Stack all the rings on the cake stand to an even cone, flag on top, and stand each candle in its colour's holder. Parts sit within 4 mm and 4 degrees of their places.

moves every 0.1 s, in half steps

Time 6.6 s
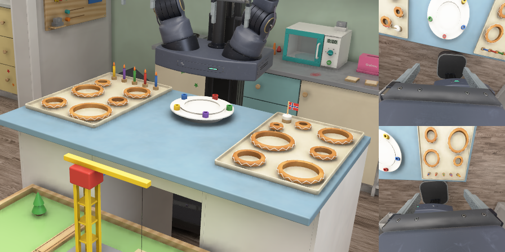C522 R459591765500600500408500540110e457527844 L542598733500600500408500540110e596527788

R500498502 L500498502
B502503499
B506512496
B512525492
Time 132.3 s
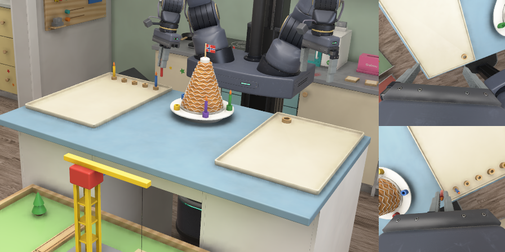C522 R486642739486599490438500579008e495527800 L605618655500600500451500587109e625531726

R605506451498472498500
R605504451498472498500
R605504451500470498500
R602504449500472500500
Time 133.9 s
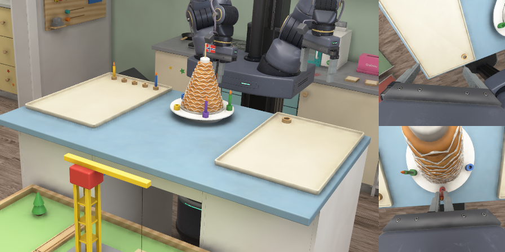C522 R533646715492599485414501551008e512532773 L605618655500600500451500587109e625531726

R498500502
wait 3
R499510504
R499522504
R499526504
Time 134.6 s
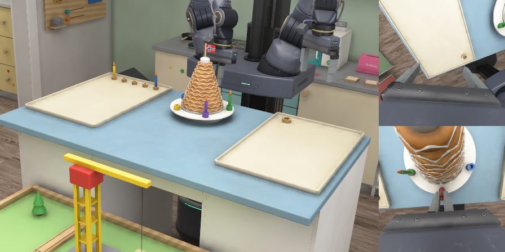C522 R533649715492599485414500551008e513533771 L605618655500600500451500587109e625531726

R498520502
R498514502
R500510502500500500511
hold
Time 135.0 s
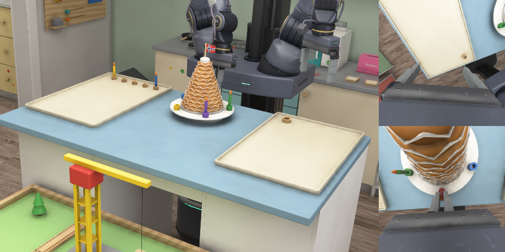C522 R533652715492599486414500551008e514534769 L605618655500600500451500587109e625531726

hold
hold
hold
hold
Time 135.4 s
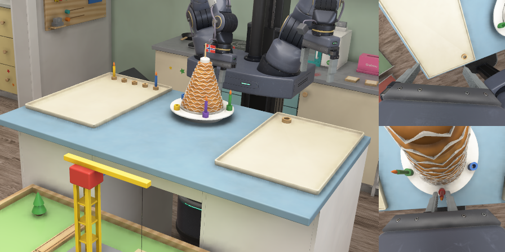C522 R533652715492599485414500551019e514534768 L605618655500600500451500587109e625531726

R498496502
R498480502
R499460504
R493442507498494500500
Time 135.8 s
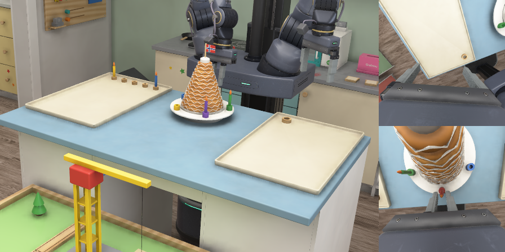C522 R533647716492599485414500550019e513532771 L605618655500600500451500587109e625531726

R481434516498488500500
R454440534500482500500
R428452551500478500500
R416468559500474500500
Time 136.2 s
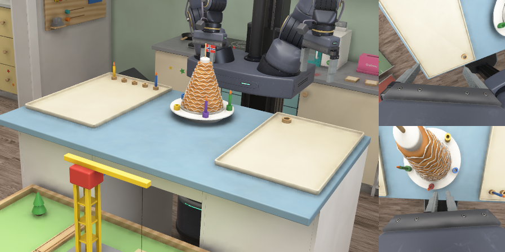C522 R522635723494598483407501537019e503528786 L605618655500600500451500587109e625531726

R413482564500472502503
R411494564500470502500
R411502564500470500500
R411508564500470500500
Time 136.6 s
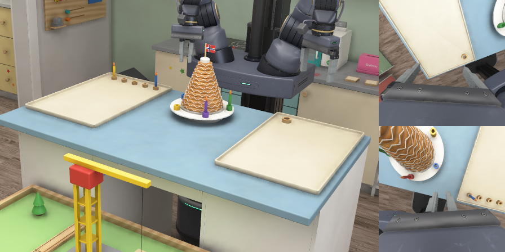C522 R503634736498598482401501517019e494527804 L605618655500600500451500587109e625531726

R411516564500470502500
R414524562500472502500
R416532561500472502500
R430536550500478500500
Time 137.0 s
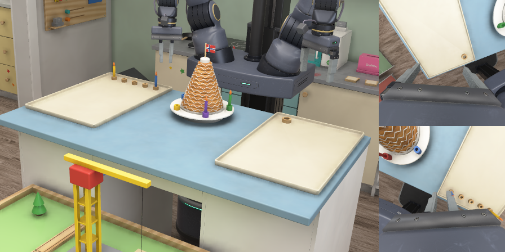C522 R485640749501598482400500497022e492527815 L605618655500600500451500587109e625531726

R443538542500484500500
R463532528500490502500
R481524516
R493516507
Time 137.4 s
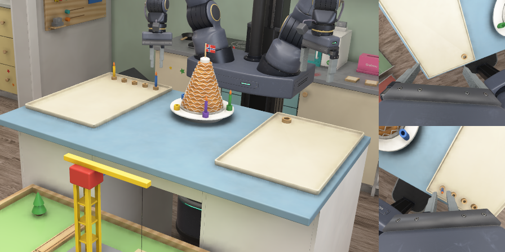C522 R478646754502598482400500491022e489528813 L605618655500600500451500587109e625531726

R498508502
hold
hold
hold
R500520502
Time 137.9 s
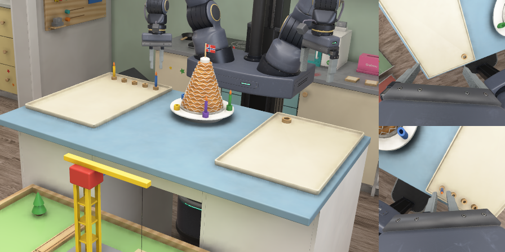C522 R478647754501598482400500491022e489529812 L605618655500600500451500587109e625531726

R500542502500502500500
R501548504
R500540502
R500528502500500500500
